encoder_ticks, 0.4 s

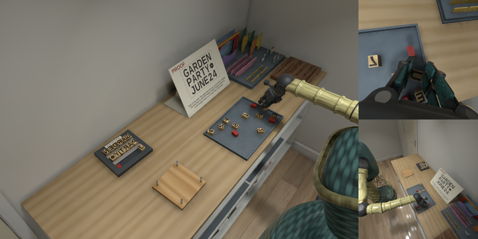R joints 146 96 28 91 -106 -61 24, 640 -852 77, 39 -16 -91, -38 -92 0, 31. Torso joints 697. Base. Camera 124 343 1149, 50 -50 -71, -70 -71 1
3711,3142,2366,3086,839,1352,2320,31,697,0,0,2048

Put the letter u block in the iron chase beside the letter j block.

3698,3045,2329,3128,915,1362,2281,23,697,0,0,2048
